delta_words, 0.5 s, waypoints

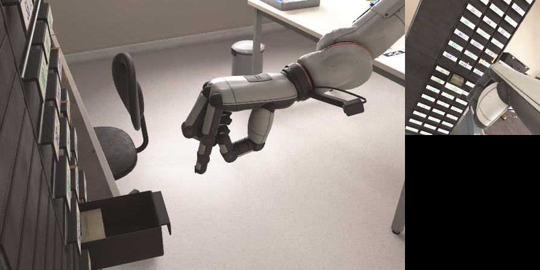R -7 409 575, -50 84 -21, -84 -53 -12, 0, tips 30 62 114, 25 68 177, 9 62 106, -14 57 94, -32 55 85. Camera 490, -1 52 85, 100 2 0

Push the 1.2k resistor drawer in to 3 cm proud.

R left 20 down 37 near 50 tipnear 1 ccw 8 tipleft 16t501501500i500500500m500500500r500500500l500500500
